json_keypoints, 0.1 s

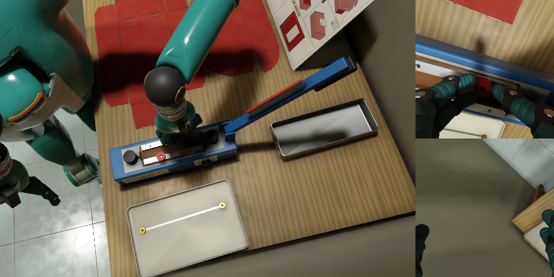R 391 -91 285, 20 -43 -88, -27 84 -48, 126, tips 0 -75 146, 12 74 147, -12 74 147. L 360 256 103, 1 0 -100, 13 99 0, 16, tips 0 17 145, 12 -17 146, -12 -16 146. Base. Camera 643 172 829, -30 17 -94, 58 81 -5
{"right": {"points": [366.8, -38.7, 390.3, 411.3, -151.8, 319.7, 371.4, -29.7, 250.1], "thumb": [0.0, -74.9, 145.6], "index": [11.5, 73.6, 146.7], "middle": [-11.5, 73.6, 146.7]}, "left": {"points": [359.1, 255.5, 223.3, 362.6, 273.7, 103.3, 358.0, 237.6, 103.2], "thumb": [0.0, 17.0, 145.2], "index": [11.5, -17.0, 146.2], "middle": [-11.5, -16.1, 146.1]}, "base": [0.0, 0.0, 0.000]}

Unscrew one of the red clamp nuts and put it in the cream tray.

{"right": {"points": [366.8, -38.7, 390.2, 411.4, -151.7, 319.6, 371.5, -29.6, 250.0]}, "left": {"points": [360.0, 255.4, 224.3, 373.3, 272.5, 104.3, 348.9, 237.4, 104.2], "thumb": [0.0, 20.0, 145.2], "index": [11.5, -20.2, 146.3], "middle": [-11.5, -19.2, 146.1]}, "base": [-0.1, 0.0, 0.000]}
